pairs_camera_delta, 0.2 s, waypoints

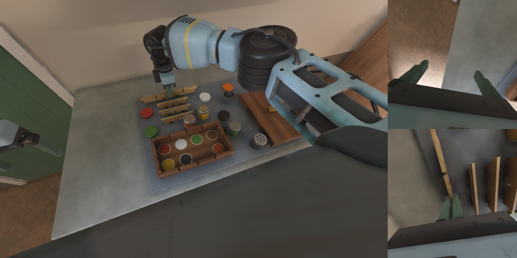R -104 -155 595, 1 53 85, 32 80 -51, 4. L -422 77 356, 0 53 85, 95 -28 17, 110. Base. Head -19 58. Camera 462, 0 -53 -85

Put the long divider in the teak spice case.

R: position x=+4 y=-14 z=-42 rotation rx=-0.2 ry=-0.2 rz=-0.4 grip=-4 | L: position x=+0 y=+0 z=-1 rotation rx=+0.5 ry=-0.2 rz=+0.1 | base forward=+0 left=+0 turn_left=+0.0 | head pan=+0.4 tilt=-0.6
